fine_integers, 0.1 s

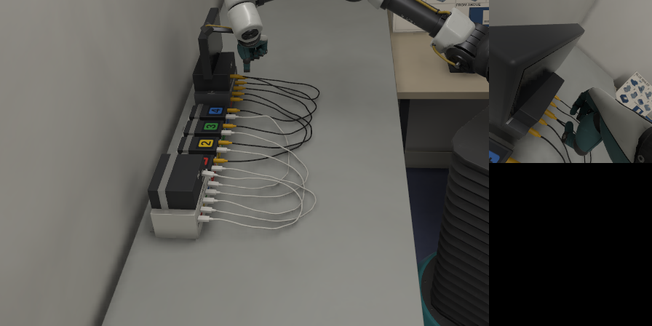R 372 -667 980, -2 -4 -100, -74 -67 5, 5, tips 17 32 107, 18 62 108, 7 43 74, -10 40 66, -21 39 59. Base. Camera 1337 477 1815, -49 -62 -62, -74 67 -8
37229,-66723,98002,28281,-12504,-77,527,1748,3223,10662,1782,6197,10791,655,4303,7417,-962,4012,6562,-2139,3870,5928,0,0,0

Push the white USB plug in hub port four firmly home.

37007,-66536,98230,28271,-12519,-129,571,1734,3138,10669,1762,6200,10791,652,4308,7432,-967,4006,6555,-2066,3868,5864,-2,-1,0
